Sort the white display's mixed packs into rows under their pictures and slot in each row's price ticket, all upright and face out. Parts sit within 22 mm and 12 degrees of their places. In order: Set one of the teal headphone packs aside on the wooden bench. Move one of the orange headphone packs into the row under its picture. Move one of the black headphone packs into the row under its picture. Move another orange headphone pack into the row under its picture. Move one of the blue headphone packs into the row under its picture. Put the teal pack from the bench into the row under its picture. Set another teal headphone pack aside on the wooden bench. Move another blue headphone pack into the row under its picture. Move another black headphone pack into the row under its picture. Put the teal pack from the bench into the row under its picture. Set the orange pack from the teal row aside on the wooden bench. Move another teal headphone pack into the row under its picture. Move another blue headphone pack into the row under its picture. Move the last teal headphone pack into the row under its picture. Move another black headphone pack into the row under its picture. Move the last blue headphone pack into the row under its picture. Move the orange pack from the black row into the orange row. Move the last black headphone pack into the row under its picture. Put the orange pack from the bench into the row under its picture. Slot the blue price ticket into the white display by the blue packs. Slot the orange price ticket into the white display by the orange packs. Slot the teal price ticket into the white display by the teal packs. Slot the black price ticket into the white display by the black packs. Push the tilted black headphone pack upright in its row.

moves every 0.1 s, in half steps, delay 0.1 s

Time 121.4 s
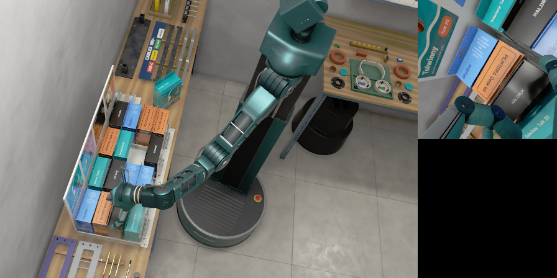C558 R464845381448585510584553486111t500527601i571541653m429541653e555815420

R500552500t500500499
R500544502
R500534500
R500520500t500500501
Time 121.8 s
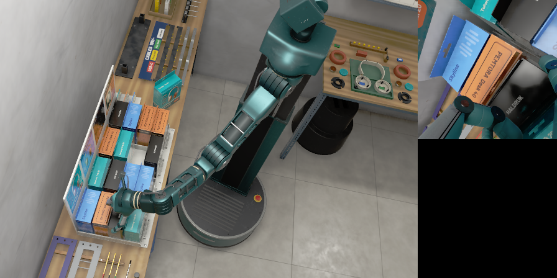C558 R464855381448585509584553486111t500527599i571541653m429541653e555815420

Rt500501501
Rt500501502
hold
Ri500500499m501499499
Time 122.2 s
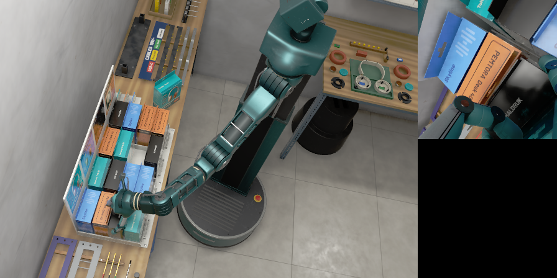C558 R464857381448585509584553485111t500528601i571541653m429541653e555815420

Rt500499499m500500499
Rt500499499i499500499m498501498
Ri498499500m500500499
Rt500499498i497498500m503498500
Ri496498500m505497501
Rt500500499i496498501m506497502
Ri494496501m508495502
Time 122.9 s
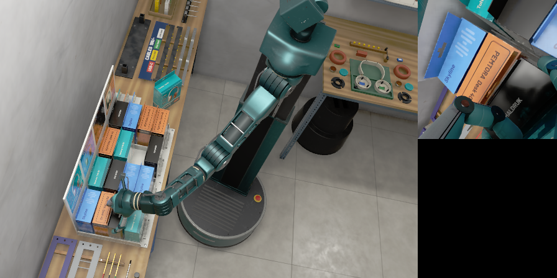C558 R464857381448585509584553486108t500526599i569540652m430540651e555815421

Ri492495502m509495503
Rt500501501i491495503m509495503
hold
Rt500501502m509495503
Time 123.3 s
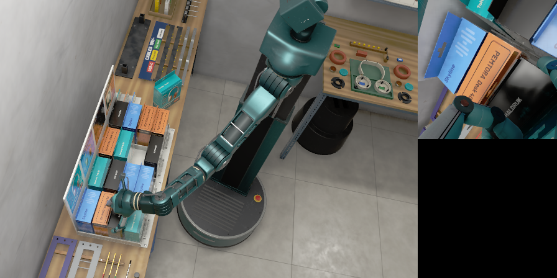C558 R464857381448585509584553486107t500527599i568540652m432539652e555815421

Rt500501502i491495503
R500496500
R500482500
R500462500
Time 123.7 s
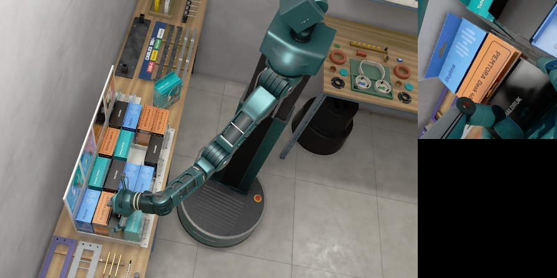C558 R464857381448585509584553486107t500528602i568540652m432539652e555815421

R500432500
R502408500
R502394500
R502390502
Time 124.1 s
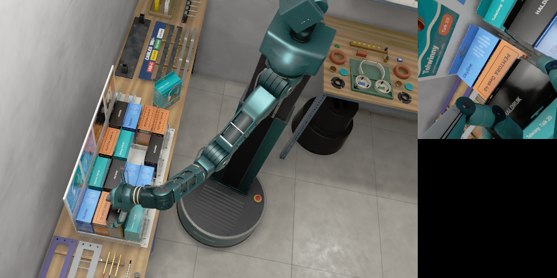C558 R464841381448585509584553486107t500528602i568539652m432539652e554814420

R500394502
R500398500
R500404500
R500408500
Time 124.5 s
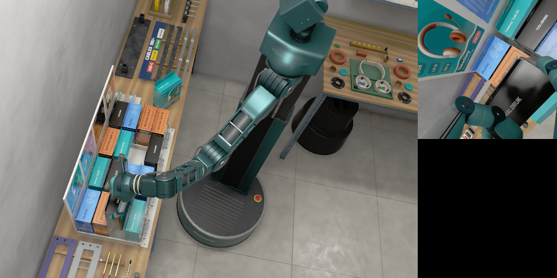C558 R464819381448585509584553486107t500528602i568539652m432539652e551809417

R500426500
R500446500
R502472500
hold
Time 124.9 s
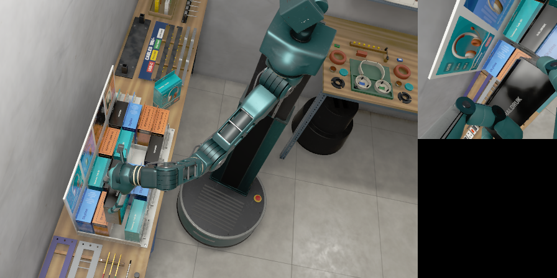C558 R464805381448585509584553486107t500528602i568539652m432539652e548802413

hold
hold
hold
R504498520
R507498542
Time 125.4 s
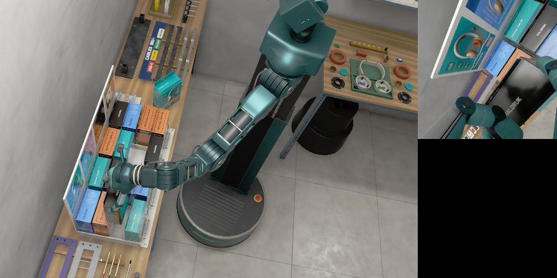C558 R464805381448585509584553486107t500528602i568539652m432539652e548801413

R512500569
R516498591
R519498607
R519498611500498500500
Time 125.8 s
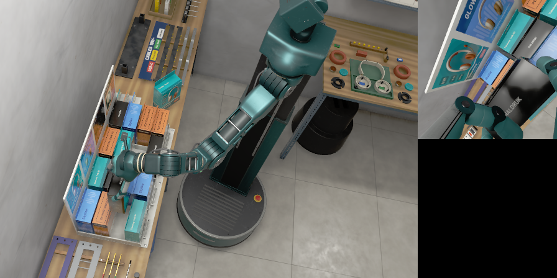C558 R466805391448585509584553486107t500528602i568539652m432539652e548809420

R519500611
R519498609
R521498611
R521498611
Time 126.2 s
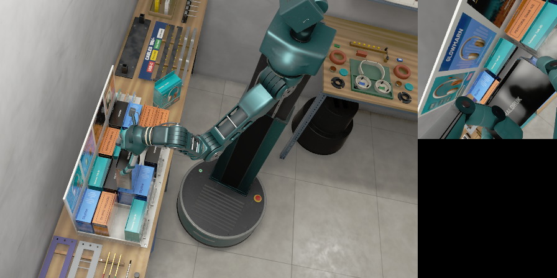C558 R470805417447585508583553486107t500528602i568539652m432539652e549818432

R519496611496500500500
R519494611490500501500
R519494609486500501500
R518496599484500501500
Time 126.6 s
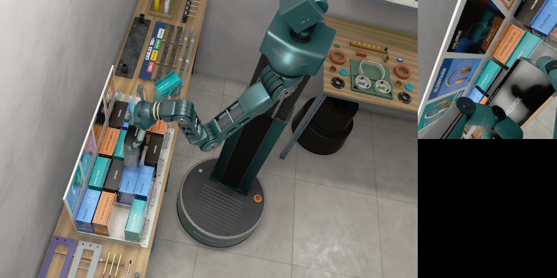C558 R475805440447584505583553485107t500528602i568539652m432539652e548824446

R512508571488500501500
R507520540
R503516514
hold
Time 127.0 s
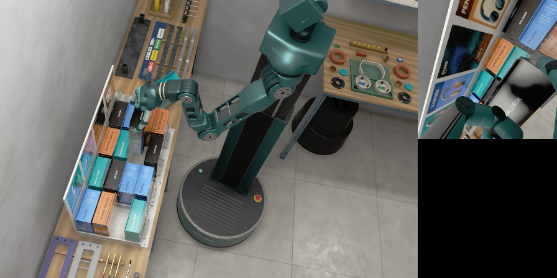C558 R477806455446584498583553481107t500528602i568539652m432539652e550827458

hold
hold
R498512496502500498500
R495528490506500498500
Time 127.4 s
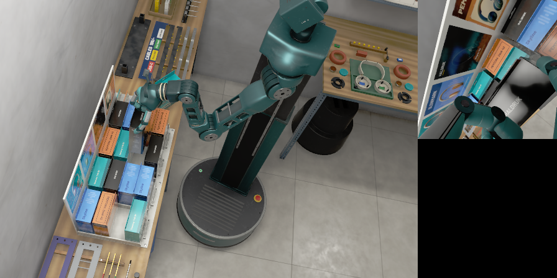C558 R477807456446584498583553481107t500528602i568539652m432539652e550828458

R494546480512500499500
R496556474516500499500
R500566478514500497500
R501574486508500499500
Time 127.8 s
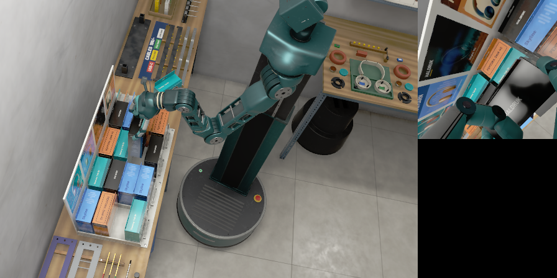C558 R476816453447585505583553485107t500528602i568539652m432539652e557832456

R504586496504500500500
R506596500
R504602502
R502600500
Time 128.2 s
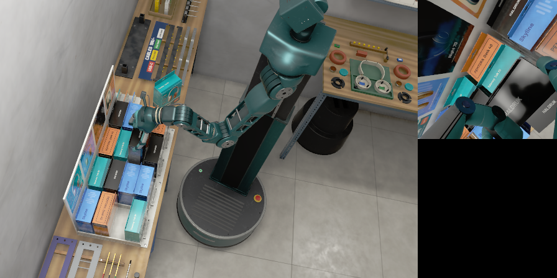C558 R476834451448585508584553487107t500528602i568539652m432539652e569838458

R502586500
R502568498
R500548500
R500532500
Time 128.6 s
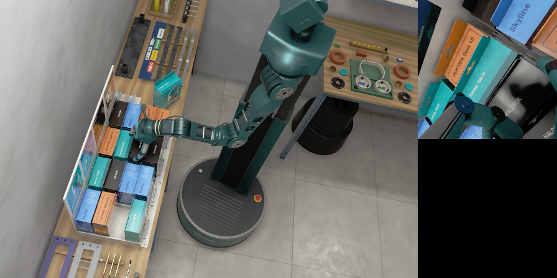C558 R477851451448585508584553487107t500528602i568539652m432539652e579841461

R500514500
R502504500
R502502500
hold
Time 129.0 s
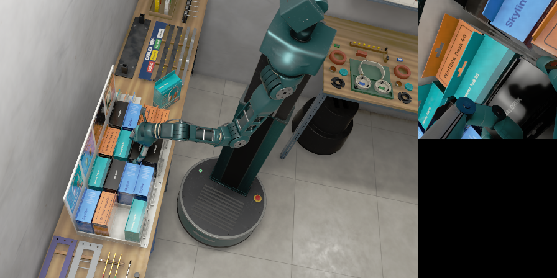C558 R477857451447585508584553487107t500528602i568539652m432539652e581841461

Rt500498500i501501501m499500501
Rm501499502
Rt500499499i500500501m502499502
Rt500500498i500500501m502499502
Rm499500501
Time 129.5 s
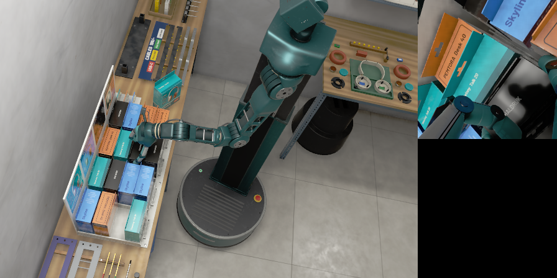C558 R477857451448585508584553487109t500527601i571541653m431540653e581841461

Ri498499500m498501499
hold
hold
Rt500501502m499501499
hold
